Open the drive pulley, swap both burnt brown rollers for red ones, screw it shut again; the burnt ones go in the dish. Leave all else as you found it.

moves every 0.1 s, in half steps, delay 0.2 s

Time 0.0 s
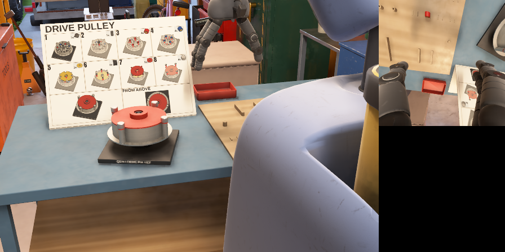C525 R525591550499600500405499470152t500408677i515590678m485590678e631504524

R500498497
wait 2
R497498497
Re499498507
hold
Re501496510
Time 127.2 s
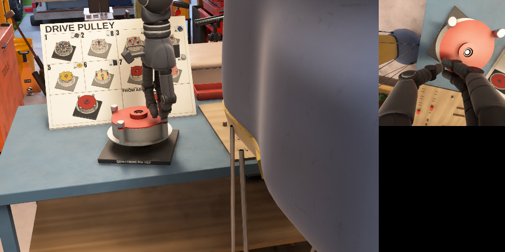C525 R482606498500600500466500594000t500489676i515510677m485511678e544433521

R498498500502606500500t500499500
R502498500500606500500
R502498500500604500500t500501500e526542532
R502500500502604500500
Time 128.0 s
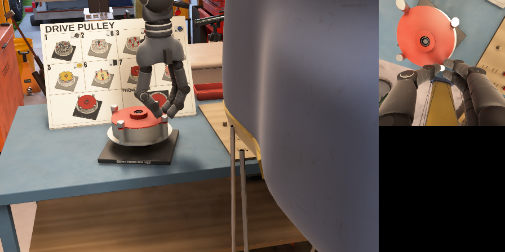C525 R483606500500600500592500539005t500486677i515513678m485513678e557451537

R505500497502600500500e520538520
R503500496500600500500
R501498494500600500500
R503498495502600498500e513538515
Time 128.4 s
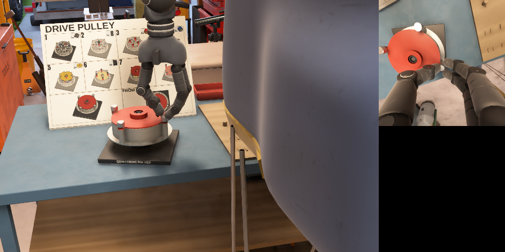C525 R484606500500600500594500466004t500486677i515513678m485513678e562458541

R502500492502600498500
R502500492500598498500e512536513
R499498494500592500500e512532511
R499498494502586500500e505518505
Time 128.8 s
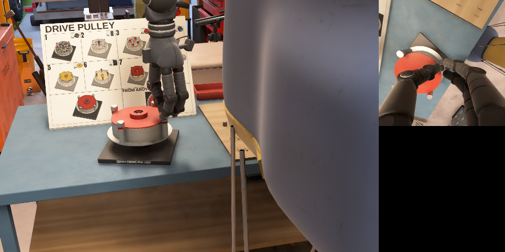C525 R484606499500600500547500412005t500486677i515513678m485513678e565466545

R498498491502590500500e500512502
R498498491500596498500e501520504
R497500493500598500500e507534507
R497500495502600500500
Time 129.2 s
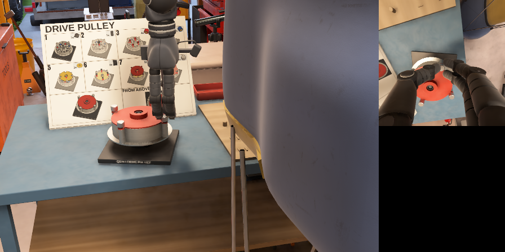C525 R484606498500600500482500402005t500486677i515513678m485513678e566470546

R497498495502600500500
R495498493500600500500e505534505
R495498495500600500500
R495500495500600498500
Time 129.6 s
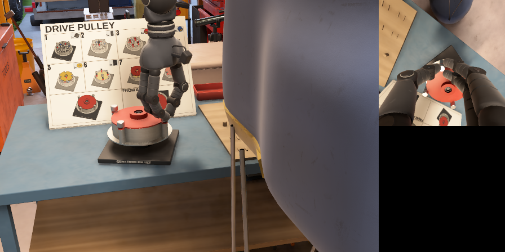C525 R484606498500600500420500439004t500486677i515513678m485513678e568477548

R495500497502600500500e507536506
R494500499502600500500
R494500499502600500500e505530503
R494500499500600500500
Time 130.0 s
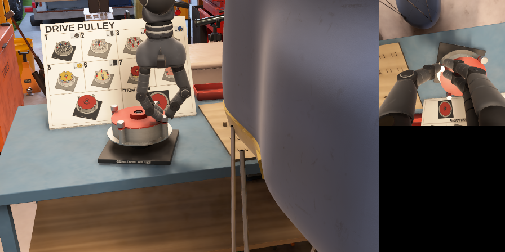C525 R483606497500600500400500509004t500486677i515513678m485513678e569484549

R495500497500570500500
R496498497500530498500
hold
R499500496502500500500
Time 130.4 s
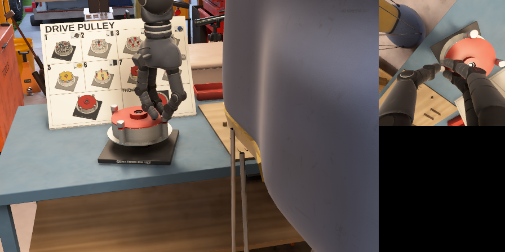C525 R482606498500600500422500563005t500486677i515513678m485513678e571490549

hold
R500498498500500500500m500499500
hold
Rt500502500i500499500m500499500
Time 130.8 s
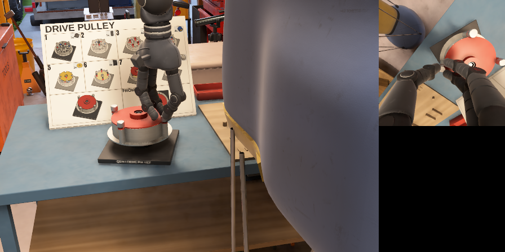C525 R482607498500600500423500563005t500486677i515513678m485514678e570490549

R498500498500498500500t500505500i500496500e500490500
R498500498500496500500t500505500e495476497
R499500496500486500500t500500499i500495500e489462494
R498500498500472500500t500505498i500499499m500496499e491464494
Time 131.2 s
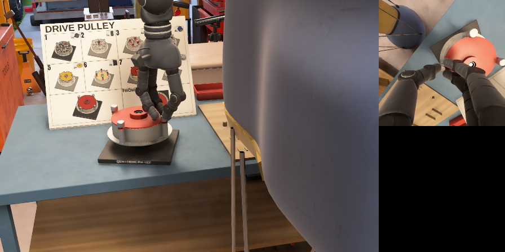C525 R482607498500600500422500563002t500488677i515511678m485513678e570490549

R500500498500446500500t500506497i500499499m500495498
R503500496500418500500i500499499e498474498
R503500496500402500500
R502500498498398500500e497466495
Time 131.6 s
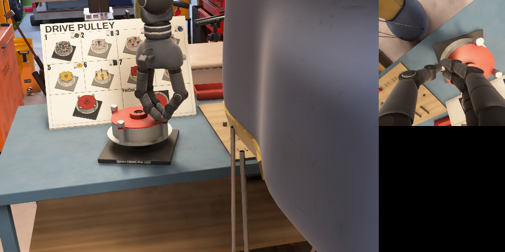C525 R483607497500600500407500537000t500489676i515508677m485512678e568482548

R502500498498398500500t500504499
R502500498498398500500t500504499m500496499
R502502500500398500500t500505498i500498499m500496498e493468493
R502502500500402500500m500495498e500484498
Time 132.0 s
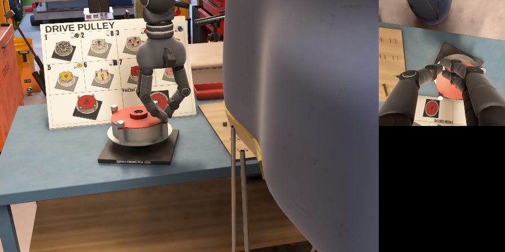C525 R484606497500600500407500465000t500492675i515507677m485511678e566474546

R500502500498408500500t500505498i500497499
R500502500498410500500t500506498i500497499m500494498
R500502500498408500500t500507497
R498502500500406500500i500496498m500493497e493472493
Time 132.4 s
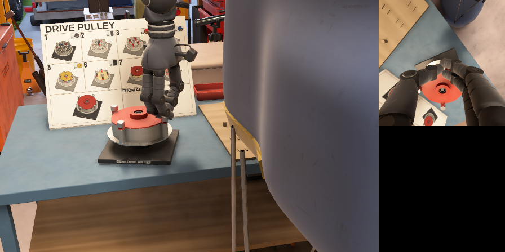C525 R484606498500600500451500413000t500492675i515506676m485511677e565470545

R498502500500402500500t500508497m500492497
R498502500498400500500t500509496i500496498e488468487
R496502499498398500500i500495498m500491496
R496502499498398500500t500510495m500490496
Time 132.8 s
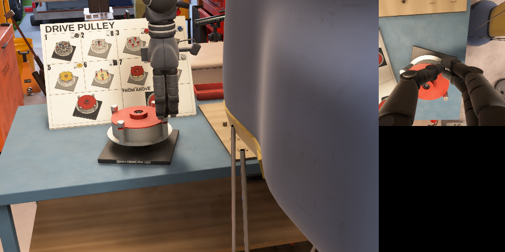C525 R484606499500600501519501402000t500493675i515506676m485511678e563463543

R496502497498398500500t500511495i500494498e481468482
R496502497500398500500
R495502497500398500500
R495502495498398500500e478470479
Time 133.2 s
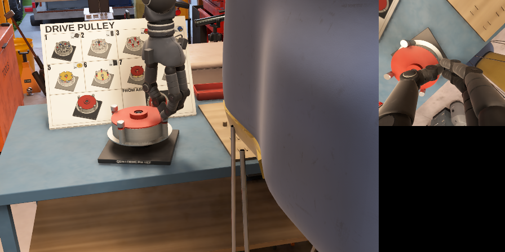C525 R484606500500600500581500441000t500493675i515505676m485511678e560455540

R495502495498398500500
R495502495500396500500
R497502493500398500500e473468472
R497502493500398500500
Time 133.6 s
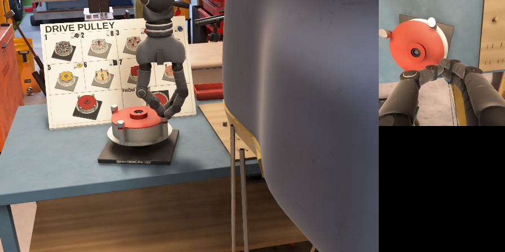C525 R483606500500600500599500512000t500493675i515505676m485511678e555447535

R497502493498396498500
R497502493498396498500e470470467
R499502494500394500500
R500502492500394500500i500495497
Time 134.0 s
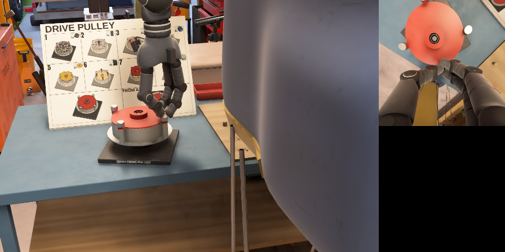C525 R482606499500600500564500577000t500493675i515505676m485511678e550440528

R500502492500394500500e467472461
R501502494498392500500e468470459
R501502494498392500500
R501502494500410500500
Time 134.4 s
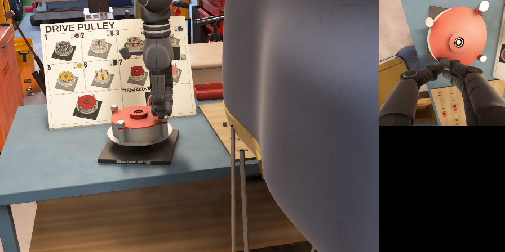C525 R482606498500600500502500600000t500493675i515505676m485512678e543432520

R501502496500450500500
hold
hold
R500498498500500500500
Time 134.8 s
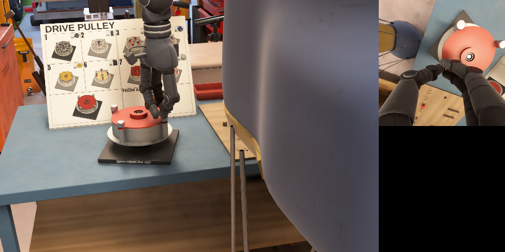C525 R482606498500600500443500582000t500493675i515505676m485512678e538427513

hold
hold
hold
hold
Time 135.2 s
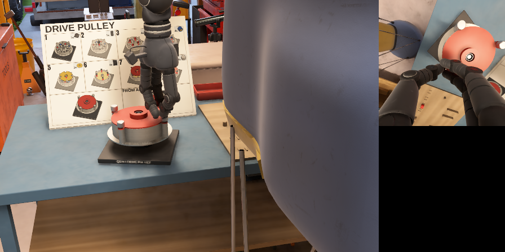C525 R482606498500600500443500582000t500493675i515505676m485512678e538427513

Rt500508496i500497498m500490496
Rt500501499i500502500m500495498
Rt500495501i500506502m500500499
Rt500493502i500507502m500501500
Rt500492502m500502500
Rt500493502i500503501m500502501
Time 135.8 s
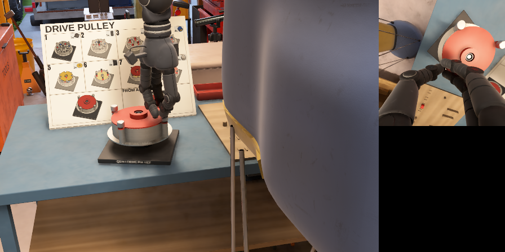C525 R482606498500600500443500582000t500492675i515507676m485511678e538427513

Rt500497501
Rt500501500
R498492498
R498482498e516500513
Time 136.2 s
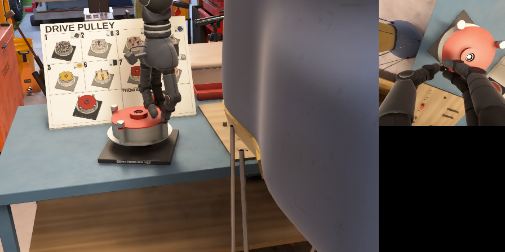C525 R482606498500600500443500582006t500484677i515512678m485513678e538427513

R500476498500504500500e526502522
R500476500500510500500e529506526
R500480502500530500500e543528549
R499484506500554500500e550546563
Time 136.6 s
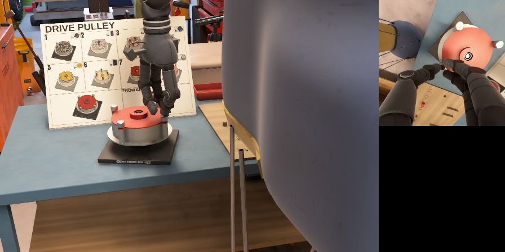C525 R482604498500600500444500583005t500486677i515512678m485513678e541426515

R500490512500578500500
R499492514502596498500
R498494512502604498500
R496494509502604500500
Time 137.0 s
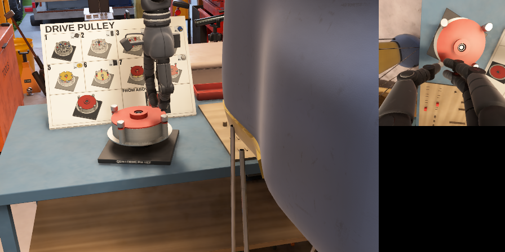C525 R482600499500600499478500597005t500486677i515513678m485513678e551433525

R498496512502604500500e526538532
R498496512500604500500e521536527
R496498511500602500500
R495498513502602500500
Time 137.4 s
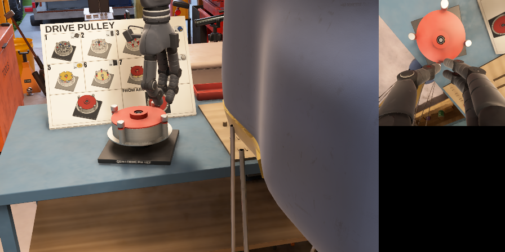C525 R481599502500600500543500590005t500486677i515513678m485513678e557440532

R495498513502604498500
R495498513502604498500e518540522
R495498513502602500500e518538520
R495498513502602500500e518538520
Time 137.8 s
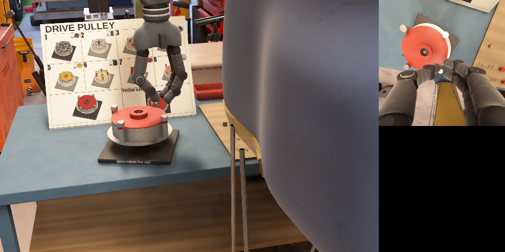C525 R481599506500600500597500526005t500486677i515513678m485513678e562448538

R495496513502604500500e518540520
R495498513500604500500e518544520
R495498515500602500500e517542518
R497500514502600498500
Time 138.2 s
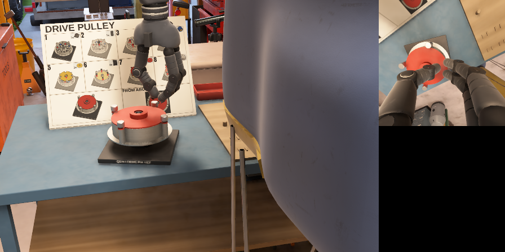C525 R480599510500600500588500452005t500486677i515513678m485513678e566456543

R495498513502596498500e508528510
R496498511502594500500e509520508
R497498514502596500500e511522508
R497500514500600500500e512534511
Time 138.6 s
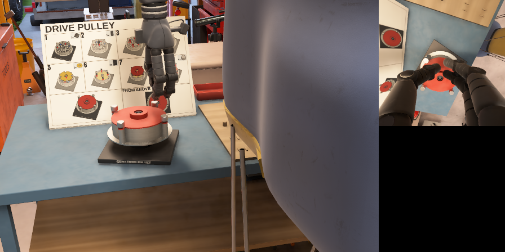C525 R480599513500600500533500405005t500486677i515513678m485513678e569463546

R497500516500602500500e516542513
R497498516502602500500e516542513
R497498516502602498500e512538511
R497498514500604498500e509538508
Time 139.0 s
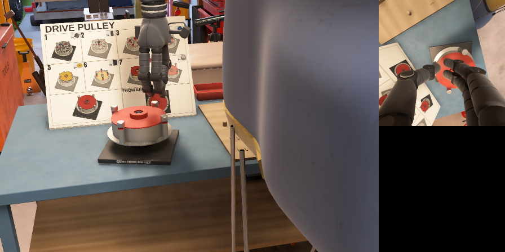C525 R479599517500600500461500408005t500486677i515513678m485513678e573469548

R497500514500604500500e513538509
R497500514502602500500e513540509
R499500514502602500500e509538506
R499500514502604498500e509534506
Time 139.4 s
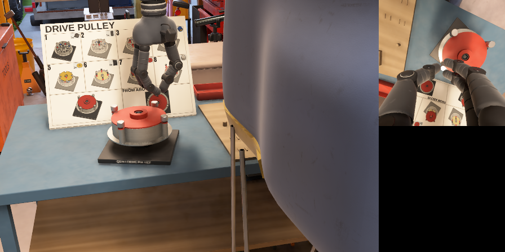C525 R479599521500600499408500460005t500486677i515513678m485513678e575477550

R499500514502604500500e507530504
R498500512502598500500e502494500
R498502512502590500500e489444492
R496500507502570500500e487448491
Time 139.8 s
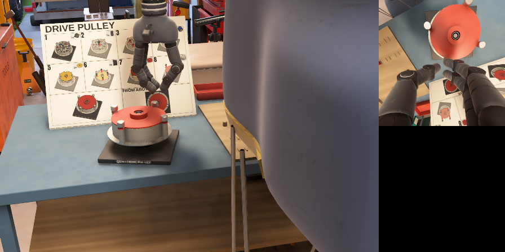C525 R479599525500600500406500535005t500486677i515513678m485513678e578483551

R499502504500544500500e498486498
R500500502500522500500
hold
hold
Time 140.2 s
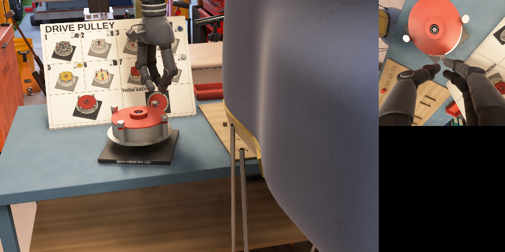C525 R479600527500600500435500576005t500486677i515513678m485513678e576475550

hold
hold
R493502493500498500500
R486508487
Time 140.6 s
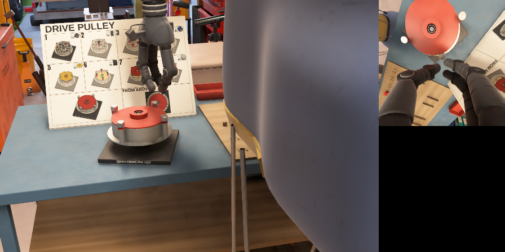C525 R479600527500600500438500579005t500486677i515513678m485513678e576476550

R480520480500498500500
R476528477
R483526482
R491520492
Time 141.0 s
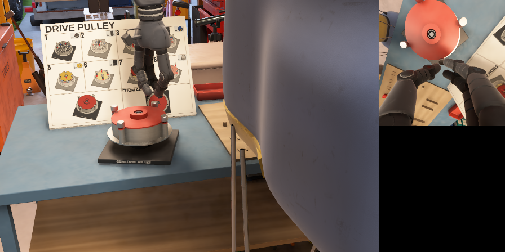C525 R476603524500600500437500578005t500486677i515513678m485513678e573478549

hold
R501502496
hold
hold
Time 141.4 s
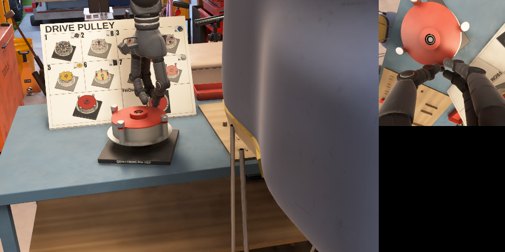C525 R474607523500600500437500578004t500486677i515513678m485513678e570481549

R498500498500498500500i500496500m500495500
R498502498500496500500i500495500
R498502498500492500500i500495500m500499500
R499500496500488500500t500504498i500499499m500497498e495492497
